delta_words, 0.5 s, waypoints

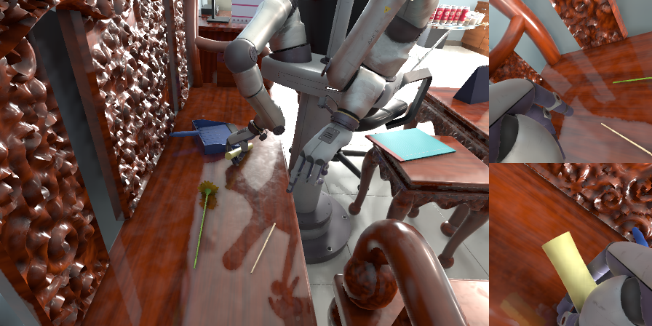R -1 658 978, -1 100 0, -99 -1 12, 0, tips 17 48 135, 23 59 137, 6 56 137, -12 59 133. L 186 436 571, 0 100 0, 74 0 67, 77, tips 17 12 136, 28 -114 137, 6 -49 116, -12 -50 118. Camera 679, 3 57 82, 100 -5 0

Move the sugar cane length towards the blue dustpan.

R right 0 tipaway 0t500501499i500498499m500500499r500499500 L left 2 down 4 near 2 close 13t500495501i499509501m500512483r501519471
